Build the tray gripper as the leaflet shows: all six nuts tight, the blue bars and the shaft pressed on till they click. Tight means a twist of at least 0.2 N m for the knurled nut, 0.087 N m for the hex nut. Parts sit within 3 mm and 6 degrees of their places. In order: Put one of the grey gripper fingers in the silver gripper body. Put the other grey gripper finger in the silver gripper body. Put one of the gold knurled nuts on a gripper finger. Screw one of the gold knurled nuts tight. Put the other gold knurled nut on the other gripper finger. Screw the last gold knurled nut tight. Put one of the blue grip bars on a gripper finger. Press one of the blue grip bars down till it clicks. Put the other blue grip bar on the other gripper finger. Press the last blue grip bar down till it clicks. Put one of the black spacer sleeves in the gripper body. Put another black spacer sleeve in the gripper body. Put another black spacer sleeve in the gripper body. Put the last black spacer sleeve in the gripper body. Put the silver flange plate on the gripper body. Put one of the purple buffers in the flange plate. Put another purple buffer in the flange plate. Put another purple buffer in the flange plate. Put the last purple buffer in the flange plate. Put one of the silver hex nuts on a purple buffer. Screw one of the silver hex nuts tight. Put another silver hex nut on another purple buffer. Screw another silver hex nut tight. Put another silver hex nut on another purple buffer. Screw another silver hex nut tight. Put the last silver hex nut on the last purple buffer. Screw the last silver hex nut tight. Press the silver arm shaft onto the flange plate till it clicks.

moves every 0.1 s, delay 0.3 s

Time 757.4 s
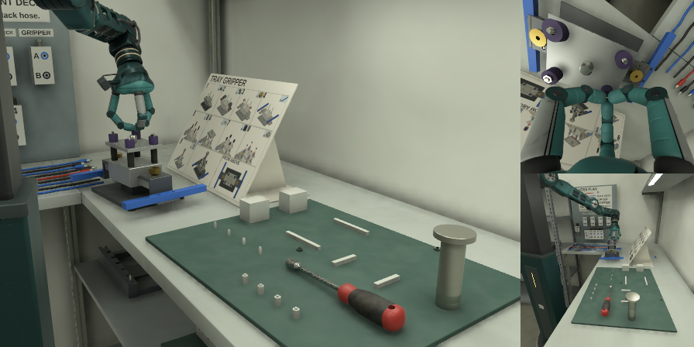C515 R426552550501600500448501586005t500489636i509505636m491505637e405473504

R500501500500473500500t500498500i502501500m498501500
R500501500500465500500t500497500i503502500m497502500
R500501500500457500500t500497500
R500500500500448500500
R500500499500443500500
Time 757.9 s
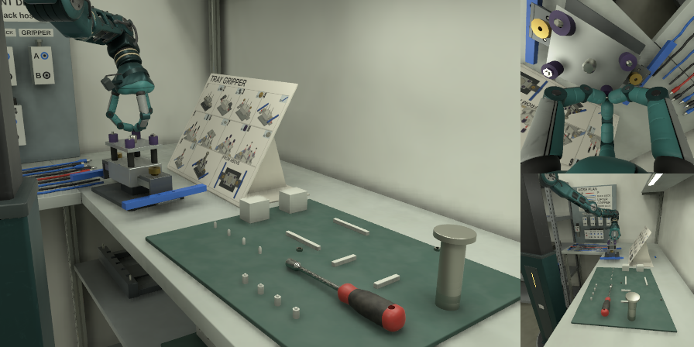C515 R426552550501600500434501575007t500488636i510506636m490506636e403481500

R500500499500441500500
R500500499500441500500t500500501
R500500499500441500500
R501500499501442500500
